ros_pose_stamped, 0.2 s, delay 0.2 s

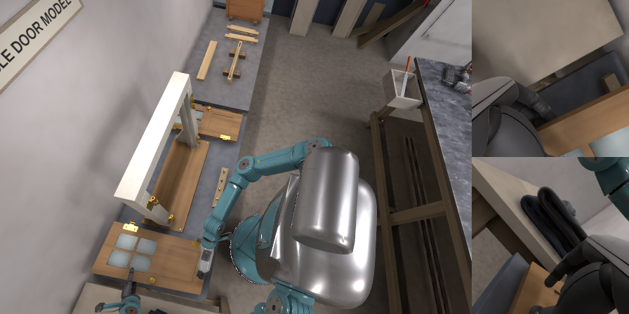R 321 247 48, 9 39 -91, -14 91 38, 16, tips 15 27 124, 15 71 125, 6 43 74. L 576 358 94, 47 -75 -46, -1 -53 85, 46, tips 15 -17 124, 21 -77 126, 4 -78 125. Base. Camera 269 191 1098, 9 -44 -89, -94 -34 7
right_pose: {position: {x: 0.3211, y: 0.2467, z: 0.0481}, orientation: {x: -0.060, y: 0.977, z: 0.198, w: 0.060}}
right_gripper: {position: 0.0156}
right_thumb: {thumb_x: 0.0152, thumb_y: 0.0268, thumb_z: 0.1240}
right_index: {index_x: 0.0151, index_y: 0.0714, index_z: 0.1254}
right_middle: {middle_x: 0.0063, middle_y: 0.0433, middle_z: 0.0740}
left_pose: {position: {x: 0.5762, y: 0.3576, z: 0.0936}, orientation: {x: 0.847, y: 0.115, z: 0.213, w: 0.472}}
left_gripper: {position: 0.0458}
left_thumb: {thumb_x: 0.0152, thumb_y: -0.0165, thumb_z: 0.1244}
left_index: {index_x: 0.0211, index_y: -0.0771, index_z: 0.1256}
left_middle: {middle_x: 0.0042, middle_y: -0.0776, middle_z: 0.1249}
base: {forward: 0.0000, left: 0.0000, turn_left: 0.000}

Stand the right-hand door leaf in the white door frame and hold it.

right_pose: {position: {x: 0.3212, y: 0.2426, z: 0.0365}, orientation: {x: -0.059, y: 0.978, z: 0.194, w: 0.059}}
right_gripper: {position: 0.0403}
right_thumb: {thumb_x: 0.0171, thumb_y: 0.0019, thumb_z: 0.1249}
right_index: {index_x: 0.0152, index_y: 0.0715, index_z: 0.1260}
right_middle: {middle_x: 0.0063, middle_y: 0.0433, middle_z: 0.0741}
left_pose: {position: {x: 0.5800, y: 0.3322, z: 0.0938}, orientation: {x: 0.782, y: 0.086, z: 0.226, w: 0.574}}
left_gripper: {position: 0.0465}
left_thumb: {thumb_x: 0.0153, thumb_y: -0.0164, thumb_z: 0.1244}
left_index: {index_x: 0.0210, index_y: -0.0773, index_z: 0.1256}
left_middle: {middle_x: 0.0042, middle_y: -0.0780, middle_z: 0.1254}
base: {forward: -0.0002, left: -0.0002, turn_left: 0.000}
